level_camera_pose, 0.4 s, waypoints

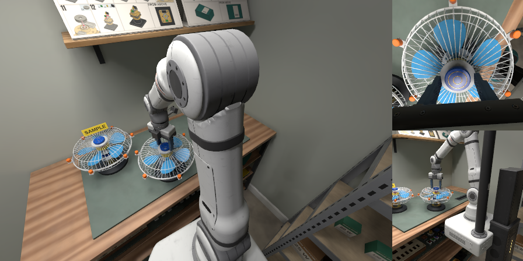R -142 506 461, 0 100 0, 87 0 -49, 61. Base. Camera 707, 0 67 74, 100 0 0
R465626365500600500587500451061 B500500500

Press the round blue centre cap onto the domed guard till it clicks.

R465616363500600499587500451061
